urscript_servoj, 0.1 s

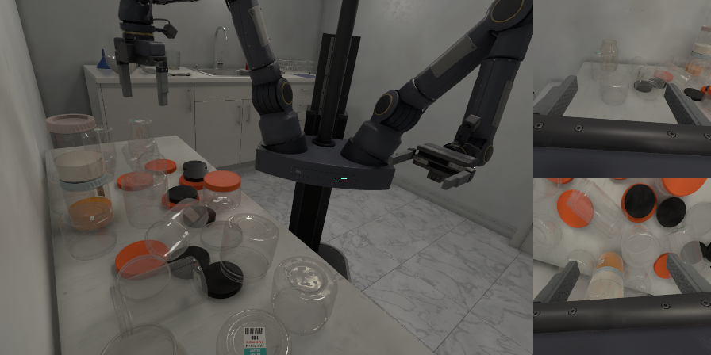R joints 22 8 -6 85 163 -78 173, 377 -469 300, 0 0 -100, 33 95 0, 110. L joints 18 26 -14 133 98 74 9, 434 166 231, 67 -74 -7, -74 -67 0, 110. Torso joints 487. Camera 1009 -85 449, -89 -10 -44, -16 98 9
servoj([0.3897, 0.1316, -0.1117, 1.4823, 2.8463, -1.3602, 3.0115]) # right
rq_move(1) # right
servoj([0.3204, 0.4588, -0.2487, 2.3190, 1.7038, 1.2864, 0.1610]) # left
rq_move(0) # left
set_torso([0.487])

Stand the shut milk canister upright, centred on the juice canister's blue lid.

halt
